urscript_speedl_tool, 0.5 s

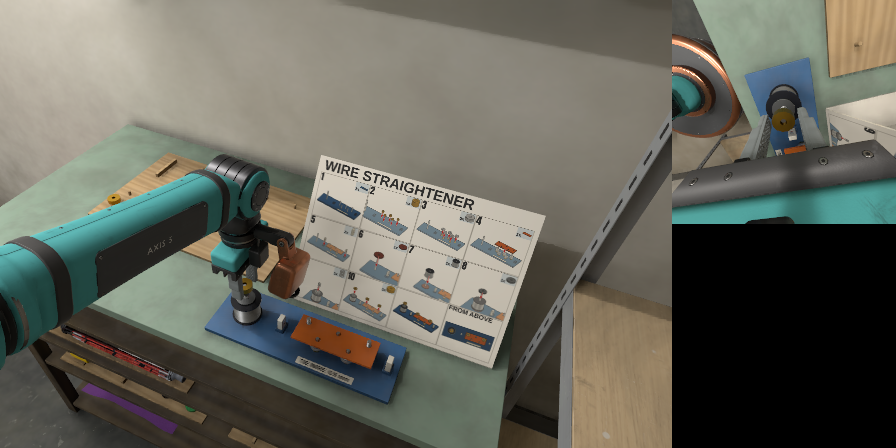R -125 659 559, 0 100 0, 39 1 92, 38. Camera 763, 4 67 74, 100 -7 0

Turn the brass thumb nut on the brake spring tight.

speedl(in_tool([0.000, -0.001, 0.000, 0.00, 0.00, -2.07]), a=5)
rq_move(167)
